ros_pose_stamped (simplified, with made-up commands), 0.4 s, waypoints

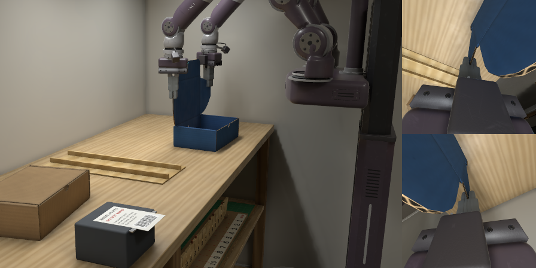R 490 -166 195, 0 0 -100, 92 -39 0, 3. L 514 158 195, -1 0 -100, -97 -26 1, 3. Base. Camera -66 1654 447, 30 -93 -23, -95 -31 2
right_pose: {position: {x: 0.4896, y: -0.1656, z: 0.1953}, orientation: {x: -0.835, y: -0.551, z: 0.002, w: 0.000}}
right_gripper: {position: 0.0030}
left_pose: {position: {x: 0.5140, y: 0.1580, z: 0.1945}, orientation: {x: 0.793, y: -0.609, z: -0.004, w: 0.001}}
left_gripper: {position: 0.0028}
base: {forward: 0.0000, left: 0.0000, turn_left: 0.000}

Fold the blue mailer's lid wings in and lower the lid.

right_pose: {position: {x: 0.4777, y: -0.1585, z: 0.1943}, orientation: {x: -0.894, y: -0.449, z: -0.002, w: -0.001}}
right_gripper: {position: 0.0058}
left_pose: {position: {x: 0.5008, y: 0.1529, z: 0.1936}, orientation: {x: 0.860, y: -0.510, z: 0.000, w: -0.002}}
left_gripper: {position: 0.0051}
base: {forward: 0.0000, left: 0.0002, turn_left: 0.000}
